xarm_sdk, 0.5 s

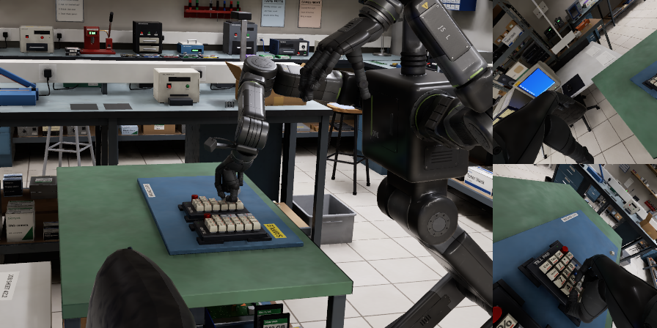R 484 -58 50, 0 6 -100, 19 -98 -6, 8, tips 17 30 105, 18 63 106, 7 44 72, -10 40 64, -21 39 58. L 420 443 411, 0 0 -100, -100 0 0, 96, tips 15 12 123, 21 -106 124, 4 -106 125, -13 -107 122, -28 -104 102. Base. Camera 908 1575 589, -27 -93 -25, -96 27 4
right.set_servo_cartesian([484.2, -58.1, 49.7, -176.6, -0.6, 11.2])
right.set_gripper_position(71)
right.move_thumb(17.5, 30.3, 105.2)
right.move_index(18.0, 62.7, 106.2)
right.move_middle(6.6, 43.8, 72.1)
right.move_ring(-9.6, 40.5, 63.8)
right.move_little(-21.1, 39.2, 57.6)
left.set_servo_cartesian([420.1, 443.1, 411.4, 179.8, -0.1, -89.9])
left.set_gripper_position(850)
left.move_thumb(15.1, 12.0, 123.1)
left.move_index(21.1, -105.7, 124.2)
left.move_middle(4.0, -106.2, 125.3)
left.move_ring(-12.5, -106.9, 121.5)
left.move_little(-28.1, -104.4, 102.2)
base.move(0.0, 0.0, 0.0)

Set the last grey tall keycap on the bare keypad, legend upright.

right.set_servo_cartesian([467.2, -100.3, 52.1, -177.3, -0.9, 62.7])
right.set_gripper_position(105)
right.move_thumb(17.5, 28.2, 106.9)
right.move_index(17.7, 66.0, 107.8)
right.move_middle(6.6, 43.8, 74.2)
right.move_ring(-9.6, 40.5, 65.9)
right.move_little(-21.1, 39.2, 59.2)
left.set_servo_cartesian([419.6, 442.7, 411.6, 179.9, 0.0, -89.9])
